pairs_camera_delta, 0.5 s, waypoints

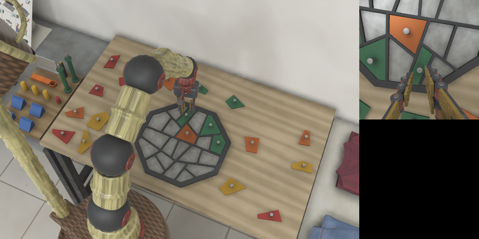R 30 -45 1779, 3 51 86, -97 -19 14, 25. Base. Camera 1550, -1 -53 -85

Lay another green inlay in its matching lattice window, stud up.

position x=+54 y=-117 z=+77 rotation rx=-1.1 ry=-1.6 rz=-0.7 | base forward=+0 left=+0 turn_left=+0.0
